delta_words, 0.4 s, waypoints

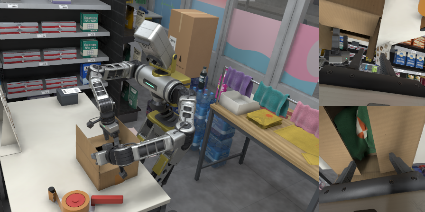R -134 830 1167, 18 98 5, -61 7 79, 90. L -160 758 974, -53 53 67, -79 0 -62, 44. Base. Camera 956, 5 46 89, 99 -12 0

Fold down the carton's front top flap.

R down 12 near 1 tipaway 0 open 1 L left 15 down 15 away 19 tipaway 0 B500500500
